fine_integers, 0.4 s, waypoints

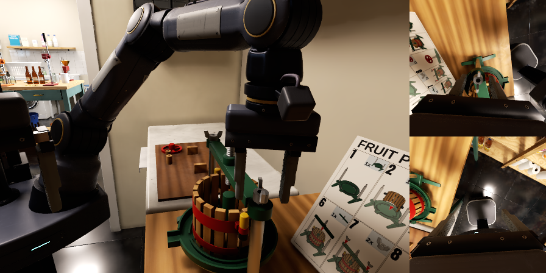R 445 26 279, 0 0 -100, 0 -100 0, 110. L 566 321 253, 0 0 -100, -74 -67 0, 52. Base. Camera 731 68 436, -71 62 -33, 65 76 1
44507,2611,27910,31398,1,-36,11000,56578,32103,25327,28661,-12771,41,5188,0,0,0

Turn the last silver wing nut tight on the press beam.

44489,2604,27913,31406,1,-20,11000,56762,30716,26445,28917,-12134,29,5188,-1,-16,-2
